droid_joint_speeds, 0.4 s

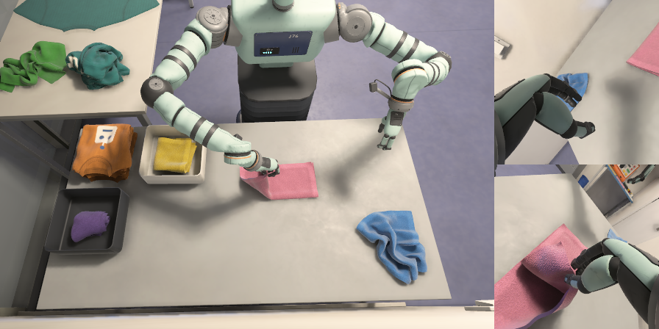R joints 94 54 -85 94 130 -56 -27, 520 -66 859, 0 -5 -100, -1 100 -5, 2, tips 14 34 103, 19 48 105, 4 49 105. L joints 43 70 -4 128 110 -120 82, 464 288 972, -9 1 -100, -99 13 9, 39, tips 12 -14 104, 18 -66 105, 3 -65 105. Torso joints 175. Base. Camera 926 -114 1797, -42 -2 -91, 2 100 -3

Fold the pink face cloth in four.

[0.28, -0.34, -0.16, -0.15, -0.10, -0.17, 0.42, 1.00, 0.000, 0.000, 0.000, 0.000, 0.000, 0.000, 0.000, 0.000, 0.000, 0.00, 0.00, 0.00, 0.00, 0.00, 0.00, 0.00, 0.51, 0.000, 0.000, 0.000, 0.000, 0.000, 0.000, 0.000, 0.000, 0.000, 0.000, 0.000, 0.000, 0.000]
